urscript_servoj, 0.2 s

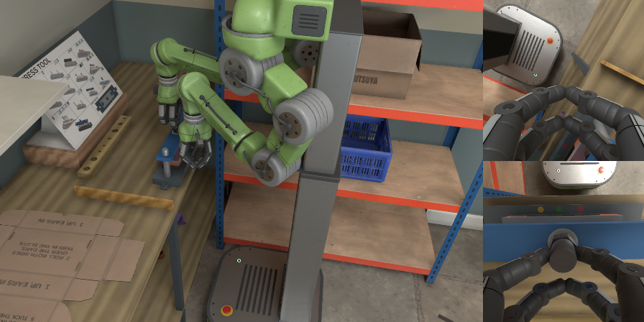R joints -17 -43 88 66 58 -145 -16, 394 -102 158, 0 0 -100, -1 100 0, 19, tips 18 -18 146, 18 17 147, -18 6 143, -18 -4 142. L joints -31 -65 74 107 114 155 -11, 252 97 162, 0 0 -100, 91 41 0, 0, tips 18 8 145, 18 -5 146, -18 -6 146, -18 7 146. Torso joints 760. Base. Camera -54 1106 985, 13 -78 -62, -98 -19 3
servoj([-0.2909, -0.7489, 1.5377, 1.1603, 1.0196, -2.5391, -0.2755]) # right
rq_move(216) # right
set_thumb([0.018, -0.018, 0.146]) # right
set_index([0.018, 0.017, 0.147]) # right
set_middle([-0.018, 0.006, 0.143]) # right
set_ring([-0.018, -0.004, 0.142]) # right
servoj([-0.5328, -1.1423, 1.2857, 1.8730, 1.9864, 2.7045, -0.1955]) # left
rq_move(255) # left
set_thumb([0.018, 0.008, 0.145]) # left
set_index([0.018, -0.005, 0.146]) # left
set_middle([-0.018, -0.006, 0.146]) # left
set_ring([-0.018, 0.007, 0.146]) # left
set_torso([0.760])
set_base([0.000, 0.000, 0.0000])

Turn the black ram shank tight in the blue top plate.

servoj([-0.2657, -0.7780, 1.5502, 1.1758, 1.0143, -2.5336, 0.1831]) # right
rq_move(246) # right
set_thumb([0.018, 0.004, 0.137]) # right
set_index([0.018, -0.013, 0.132]) # right
set_middle([-0.018, -0.012, 0.132]) # right
set_ring([-0.018, 0.014, 0.132]) # right
set_thumb([0.018, 0.005, 0.144]) # left
set_index([0.018, -0.001, 0.144]) # left
set_middle([-0.018, -0.002, 0.144]) # left
set_ring([-0.018, 0.003, 0.144]) # left
set_base([0.000, 0.000, 0.0002])
